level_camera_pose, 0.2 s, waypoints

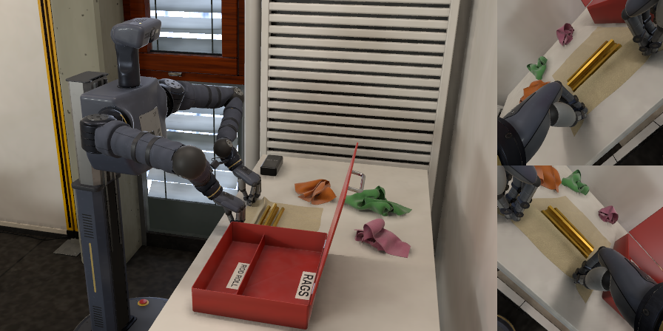R -42 931 1750, 5 100 0, 100 -5 -4, 0, tips 14 44 125, 22 50 126, 3 47 126, -12 47 121, -27 49 109. L 7 932 1935, 5 100 -2, -90 6 44, 0, tips 15 -43 124, 22 -50 126, 5 -47 125, -13 -47 122, -28 -48 110. Base. Camera 1747, 0 38 93, 100 0 0
R489733688505600500600495496000t500500500i500500500m500500500r500500500l500500500 L502733734505600498410506544000t500500500i500500500m500500500r500500500l500500500 B500500500

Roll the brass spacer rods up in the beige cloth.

Rt503520492i498488495m501495497 Lt502482493i498510496m500505497r500499500
